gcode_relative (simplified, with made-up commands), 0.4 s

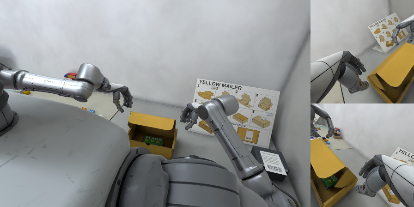R 642 -199 950, 2 31 -95, 88 45 16, 30, tips 15 28 134, 25 74 135, 7 74 135, -11 74 132. L 620 88 988, 2 -27 -96, -94 31 -11, 29, tips 15 -28 134, 25 -73 135, 7 -74 136, -11 -74 131. Base. Camera -45 -214 1437, 84 20 -50, 26 -96 6

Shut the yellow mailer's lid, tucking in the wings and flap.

T1 G91 G1 X25.1 Y-17.2 Z-32.0 A-3.2 B-0.7 C15.3 S29.6
T2 G91 G1 X-5.0 Y-78.4 Z25.2 A2.8 B3.2 C0.3 S29.7
